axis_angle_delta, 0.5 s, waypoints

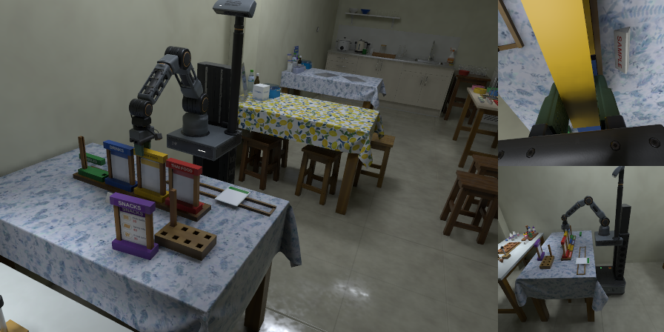R 541 53 227, 0 -1 -100, 100 2 0, 32. Base. Camera 1617 1017 839, -83 -36 -42, -43 90 8

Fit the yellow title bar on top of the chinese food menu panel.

position: 0.0 0.0 -1.1; rotation: 0.80 -0.60 0.03 0.1; gripper: 0.0
base: 0.0 0.0 0.0
